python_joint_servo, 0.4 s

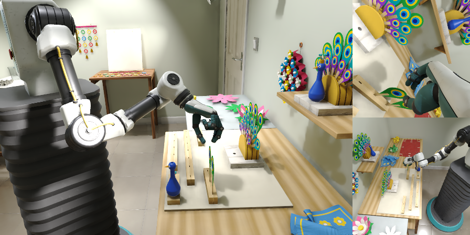R joints -6 29 113 -16 -87 31, 364 -471 965, -18 -42 -89, 84 -53 8, 20, tips 15 30 124, 24 64 125, 7 64 125, -10 40 66, -21 39 60. Torso joints 445. Base. Camera -149 -1041 1332, 53 77 -35, 82 -57 -4
arm.servo_j([-0.108, 0.510, 1.979, -0.271, -1.514, 0.541])
arm.gripper.move(0.020)
arm.move_thumb(0.015, 0.030, 0.124)
arm.move_index(0.024, 0.064, 0.125)
arm.move_middle(0.007, 0.064, 0.125)
arm.move_ring(-0.010, 0.040, 0.066)
arm.move_little(-0.021, 0.039, 0.060)
torso.move(0.445)
base.move(0.000, 0.000, 0.000)

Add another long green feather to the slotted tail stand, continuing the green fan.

arm.servo_j([-0.105, 0.497, 1.958, -0.288, -1.501, 0.537])
arm.gripper.move(0.018)
arm.move_thumb(0.015, 0.031, 0.124)
arm.move_index(0.024, 0.062, 0.125)
arm.move_middle(0.007, 0.062, 0.125)
arm.move_little(-0.021, 0.039, 0.059)
